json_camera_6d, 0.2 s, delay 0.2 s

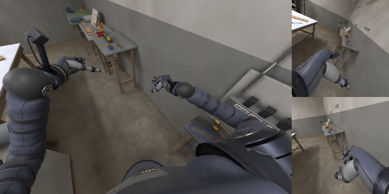R 32 -65 602, -71 31 64, 10 -85 52, 13, tips 17 27 106, 18 66 108, 6 43 74, -10 40 66, -22 39 59. L -241 -137 417, 52 -22 82, 79 48 -38, 96, tips 15 12 123, 21 -106 124, 4 -106 125, -13 -107 122, -28 -104 102. Base. Head -20 51. Camera 593, 0 -63 -78
{"right": {"position": [0.032, -0.065, 0.602], "rotation": [-0.701, -0.428, -0.570, 0.097, -0.849, 0.519], "gripper": 0.013, "thumb": [0.017, 0.027, 0.106], "index": [0.018, 0.066, 0.108], "middle": [0.006, 0.043, 0.074], "ring": [-0.010, 0.040, 0.066], "little": [-0.022, 0.039, 0.059]}, "left": {"position": [-0.241, -0.137, 0.417], "rotation": [0.314, -0.848, -0.427, 0.792, 0.482, -0.375], "gripper": 0.096, "thumb": [0.015, 0.012, 0.123], "index": [0.021, -0.106, 0.124], "middle": [0.004, -0.106, 0.125], "ring": [-0.013, -0.107, 0.122], "little": [-0.028, -0.104, 0.102]}, "base": [0.000, 0.000, 0.000], "head": [-0.342, 0.883]}

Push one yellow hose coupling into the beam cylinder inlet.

{"right": {"position": [0.037, -0.062, 0.597], "rotation": [-0.699, -0.427, -0.574, 0.098, -0.852, 0.514], "gripper": 0.013, "thumb": [0.017, 0.028, 0.106], "index": [0.018, 0.066, 0.108], "middle": [0.006, 0.043, 0.074], "ring": [-0.010, 0.040, 0.066], "little": [-0.022, 0.039, 0.059]}, "left": {"position": [-0.237, -0.135, 0.411], "rotation": [0.316, -0.845, -0.431, 0.792, 0.485, -0.371], "gripper": 0.096, "thumb": [0.015, 0.012, 0.123], "index": [0.021, -0.106, 0.124], "middle": [0.004, -0.106, 0.125], "ring": [-0.013, -0.107, 0.122], "little": [-0.028, -0.104, 0.102]}, "base": [-0.090, 0.007, -0.154], "head": [-0.342, 0.883]}
